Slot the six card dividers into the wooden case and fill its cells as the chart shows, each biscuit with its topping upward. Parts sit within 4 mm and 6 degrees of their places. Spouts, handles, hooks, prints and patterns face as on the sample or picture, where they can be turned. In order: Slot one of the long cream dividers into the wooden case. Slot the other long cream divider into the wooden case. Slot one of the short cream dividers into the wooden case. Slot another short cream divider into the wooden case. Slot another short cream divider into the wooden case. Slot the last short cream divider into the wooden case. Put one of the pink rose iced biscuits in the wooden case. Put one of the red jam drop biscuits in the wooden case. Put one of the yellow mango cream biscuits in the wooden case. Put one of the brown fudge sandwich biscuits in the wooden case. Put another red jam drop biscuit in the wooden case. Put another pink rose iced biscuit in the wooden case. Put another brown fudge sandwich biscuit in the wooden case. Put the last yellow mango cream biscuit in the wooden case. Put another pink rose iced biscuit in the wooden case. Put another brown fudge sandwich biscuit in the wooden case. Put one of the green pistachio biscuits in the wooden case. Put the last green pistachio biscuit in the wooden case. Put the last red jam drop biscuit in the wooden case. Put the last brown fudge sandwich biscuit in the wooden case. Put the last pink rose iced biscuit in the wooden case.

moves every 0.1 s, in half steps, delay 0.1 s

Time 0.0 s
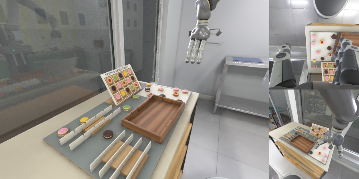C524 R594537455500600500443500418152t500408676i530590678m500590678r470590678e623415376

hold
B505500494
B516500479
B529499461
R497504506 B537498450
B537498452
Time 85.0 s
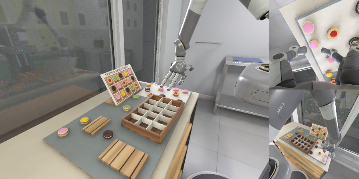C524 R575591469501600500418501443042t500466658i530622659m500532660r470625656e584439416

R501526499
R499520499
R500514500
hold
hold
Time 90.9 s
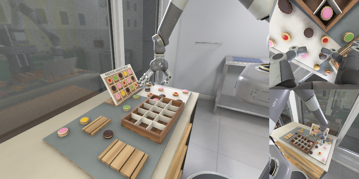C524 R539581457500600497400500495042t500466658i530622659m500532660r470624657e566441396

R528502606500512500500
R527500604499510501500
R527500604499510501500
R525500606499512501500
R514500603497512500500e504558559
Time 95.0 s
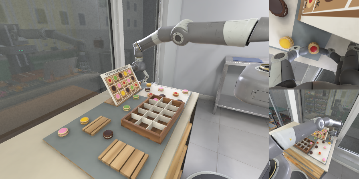C524 R506596504498600491403500525032t500470658i530614666m500525660r470619662e561501431

Ri500496503m500494498r500492506
Rt500503498m500495498r500492506
Rt500503499i500503498r500492505
R500498500t500502499i500504497m500496499r500496502
R500490500i500505497r500500499
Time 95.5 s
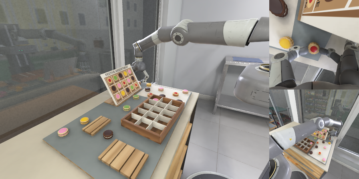C524 R506596504498600491403500525032t500470658i530609670m500525660r470607670e561501431

R501476499500502500500i500505496m500497499r500499500
R501452499500504500500i500506496r500501499
R506428497500508500500t500501500i500503497r500502499
R520412491500516500500i500501499m500498499r500505497e490412470
R535408484500526500500r500505497
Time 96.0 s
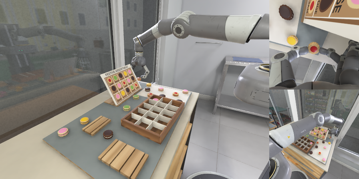C524 R508581503497600492405499532032t500470658i530614665m500525660r470610668e560487427

R553424477500530500500r500505497
R568448471499530499500i500501499r500504497
R580470464499530499500i500502499
R587486456499532499500r500502498
R581496440499534499500i500501499e508428446
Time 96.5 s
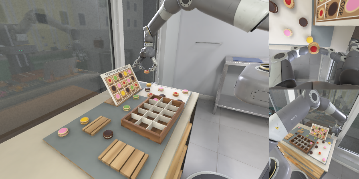C524 R527568494494600493419499558032t500470658i530617664m500525660r470615664e562459414

R567500420499534499500i500503497
R538500403499534496500
R507500395499534496500
R482500393499534499500
R466502394499534499500e482474415
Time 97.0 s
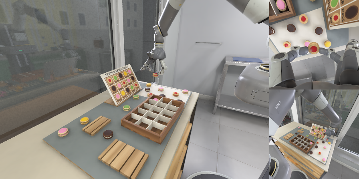C524 R534568469492600496443499582032t500470658i530614666m500525660r470616663e562442394

R462500396499534499500e481484414
R459500396499534499500
R459500399499534499500
R459500399499534499500
R459500399499528499500
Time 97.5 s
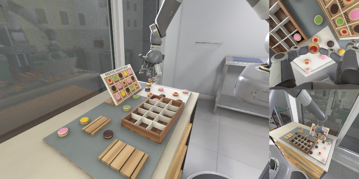C524 R523568440491600498473500596032t500470658i530614666m500525660r470617663e559438370

R459500399499518499500e499494421
R458500397500510500500e503496425
R459502399e508496432
R459500399e509498436
R461500400e511500438
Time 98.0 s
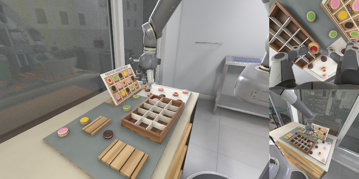C524 R511568412491600499482499598032t500470658i530614666m500525660r470617663e560437349

R459500399e511504440
R459502399e509506442
R461512400e506512445
R462526404497500500500e498522448
R468546418e485532458
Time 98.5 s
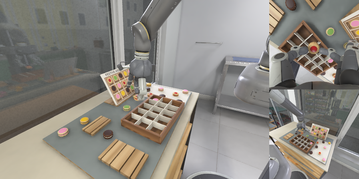C524 R500571385492600499482500598032t500470658i530614666m500525660r470617663e562440333

R474568441
R484574465
R496562487
R501544499
R501528501
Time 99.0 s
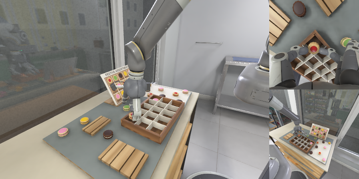C524 R497588376492600498482500598032t500470658i530614666m500525660r470617663e555450330

R500516500
R500508500501500501500
R501504501
hold
hold
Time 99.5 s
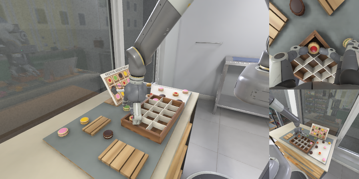C524 R496590376491600499482500598032t500470658i530614666m500525660r470617663e554451330

hold
hold
R499500501
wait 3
R501498501i500503498m500499500
Rt500501500i500501500m500499500
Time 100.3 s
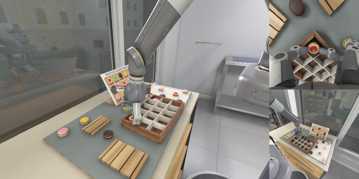C524 R496590376491600499482500598032t500470658i530614666m500525660r470617663e554451330

R500496500t500498500m500502500
R500494500t500496500m500503500
R500488500t500494500m500506500r500501499
R494480500t500497500i500506496r500504497
R475472500500504500500i500508494r500506495
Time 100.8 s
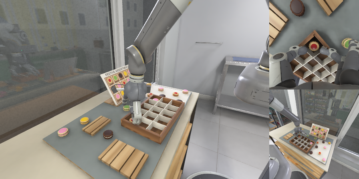C524 R496587376491600499482500598041t500466658i530615665m500530660r470618662e555449330

R452470503500510497500i500508493r500506495
R425478505501516496500i500505495
R405488508501520496500i500503497r500503498
R400496508499522496500e455572503
R398498510499522496500
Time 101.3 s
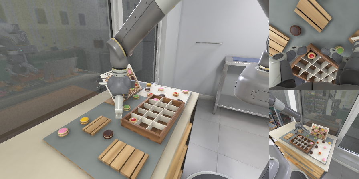C524 R475582378495600500498500600042t500466658i530624657m500531660r470625657e547461329

R397500508500522497500
R398502507500520497500i500501500
R410504507499518499500
R417506508500518500500
R427510507500516500500
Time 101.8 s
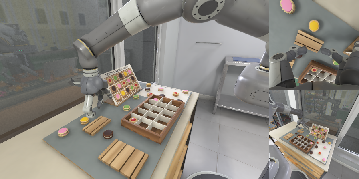C524 R449583380500600501518499598042t500466658i530625657m500531660r470625657e535484340

R439518505499512501500
R448522505499510501500
R465522505499506501500
R482522502
R493514499
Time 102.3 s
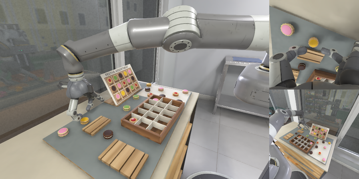C524 R438589381501600501526499597042t500466658i530625657m500531660r470625657e531501355

hold
R499500501499500501500
hold
R500500500
hold
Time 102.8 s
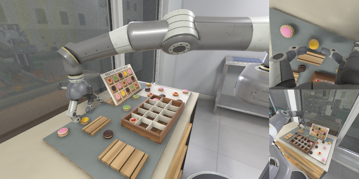C524 R437590381500600500526500597042t500466658i530625657m500531660r470625657e531501355

R500506500
R497516503
R497522503500502500500
R499522501
R499516501
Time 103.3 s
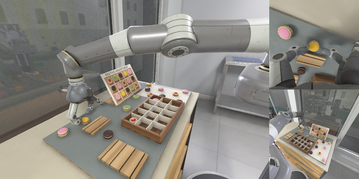C524 R437594381500600500526500596042t500466658i530625657m500531660r470625657e531504357

R499514501
R499508501
R500502500
hold
hold
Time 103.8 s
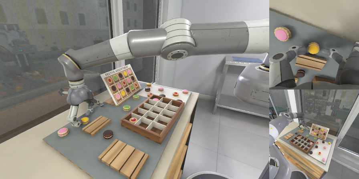C524 R437596381500600500526500596042t500466658i530625657m500531660r470625657e531506358

Rt500505500m500496500
Rt500506500m500495500
Rt500501500m500499500
Rt500502499i500498502m500497498r500499501
Rt500501500i500499500m500498500r500500499
Rt500500499m500497499r500499500
